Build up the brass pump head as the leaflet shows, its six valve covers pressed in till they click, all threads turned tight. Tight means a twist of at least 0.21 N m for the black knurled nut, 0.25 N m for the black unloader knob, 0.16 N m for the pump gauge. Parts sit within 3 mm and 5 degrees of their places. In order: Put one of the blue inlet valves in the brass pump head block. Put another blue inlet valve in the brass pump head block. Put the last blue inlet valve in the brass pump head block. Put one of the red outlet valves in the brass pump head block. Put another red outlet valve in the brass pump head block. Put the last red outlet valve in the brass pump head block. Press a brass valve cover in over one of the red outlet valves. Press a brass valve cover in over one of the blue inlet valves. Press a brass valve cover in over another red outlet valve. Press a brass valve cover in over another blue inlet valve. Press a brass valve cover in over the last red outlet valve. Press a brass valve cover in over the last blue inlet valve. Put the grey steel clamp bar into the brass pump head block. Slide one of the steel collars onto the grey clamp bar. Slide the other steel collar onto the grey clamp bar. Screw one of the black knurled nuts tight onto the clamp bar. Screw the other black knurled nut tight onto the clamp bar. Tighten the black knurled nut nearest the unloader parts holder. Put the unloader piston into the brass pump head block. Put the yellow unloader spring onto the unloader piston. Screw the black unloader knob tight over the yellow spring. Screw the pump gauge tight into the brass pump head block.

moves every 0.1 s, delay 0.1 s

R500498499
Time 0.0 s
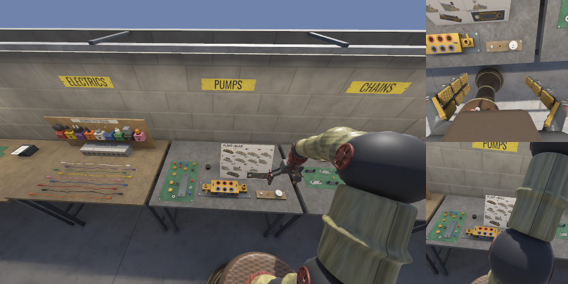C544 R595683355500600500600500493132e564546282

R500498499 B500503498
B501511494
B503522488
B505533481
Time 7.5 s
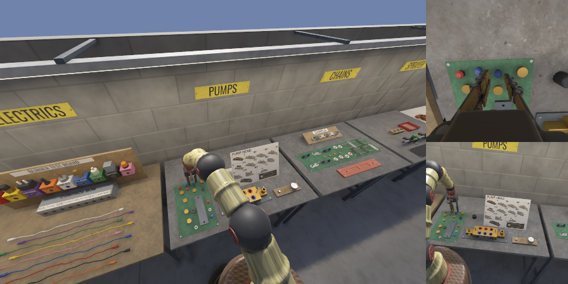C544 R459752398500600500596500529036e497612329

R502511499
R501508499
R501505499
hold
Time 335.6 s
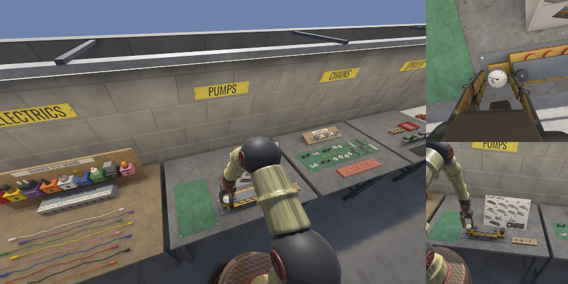C544 R522739357500600499593500537057e531576313

R501498499500441500500
R501499499500442501500
R501499499500442501500
R501498499500442500500
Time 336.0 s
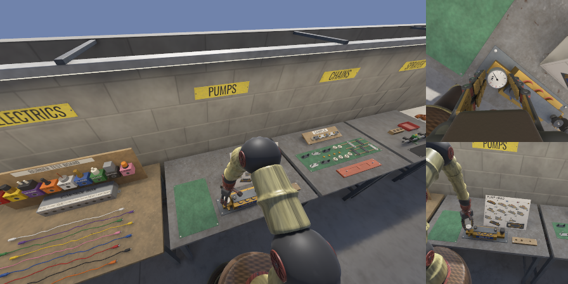C544 R522739357500600499537501593057e531576313

R501498499500442500500
R500498499500442500500
R501499499500442500500
R501498499501446500460
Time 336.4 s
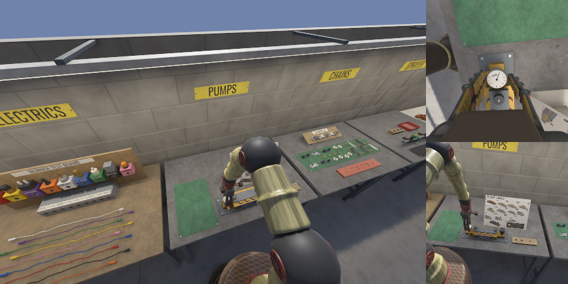C544 R522739357500600499457501590057e531576313

R501498498500465501460
R501498498500485500460
hold
R500499499500500500460
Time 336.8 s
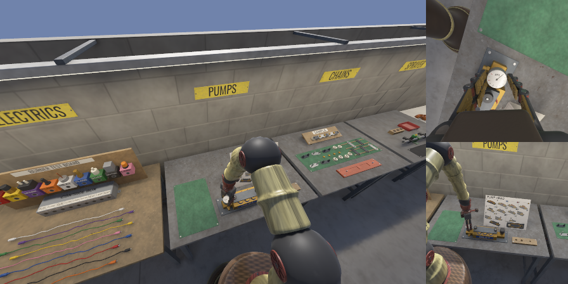C544 R522739357500600499431501572051e531576313

R500499499500501500490
R501499499500500500490
R501499499500500500490
R501499499500504500500
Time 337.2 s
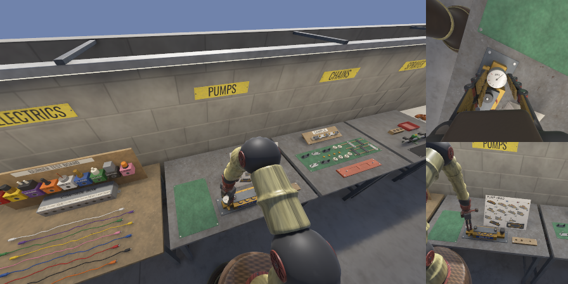C544 R522739357500600499431501572050e531576313

R500499499500525500500
R500499499500548500500
R500499499500561500500
R501499499500564500500
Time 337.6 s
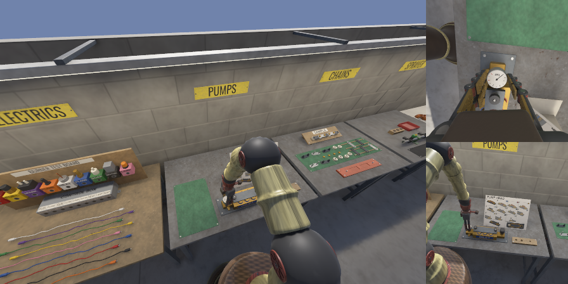C544 R522739357500600499479501598050e531576313

R501499499500564500500
R500499499500564500500
R500499499500564500500
R500499499500564500500
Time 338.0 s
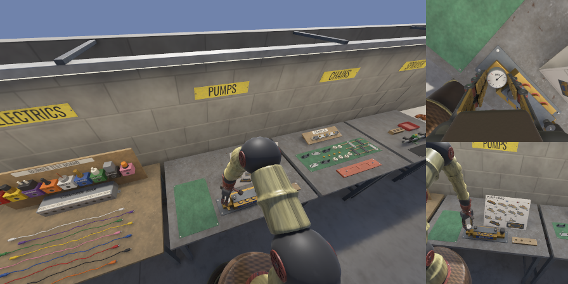C544 R522739357500600499563501577050e531576313

R500499499500564500500
R500499498500564500500
R500499498500564500500
R500499498500564499500
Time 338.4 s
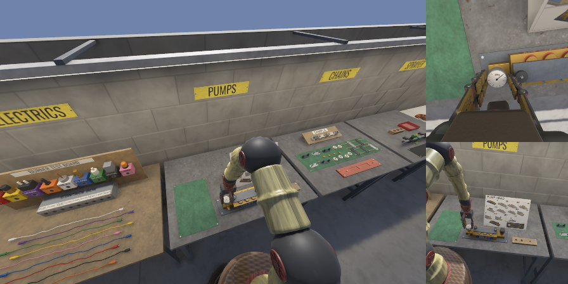C544 R522740357500600499600500499050e531576313

R500499499500564499500
R500499499500564499500
R499499499500564499500
R499499499500564499500
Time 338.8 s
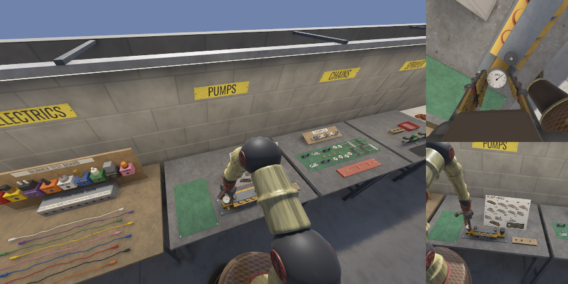C544 R522740358500600500561500421050e531576313

R499499499499564500500
R499499499499564500500
R499499499500564500500
R499499499500560501510
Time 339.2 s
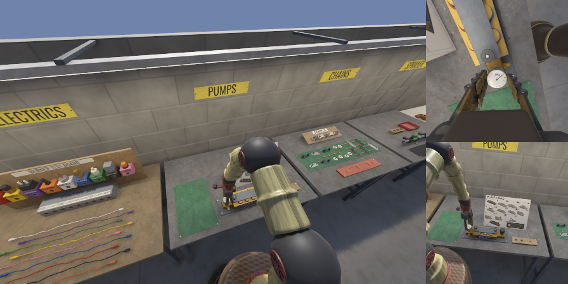C544 R522740357501600500476500403050e530576313

R500499499500539501507
R500499500500516501500
hold
R501498499
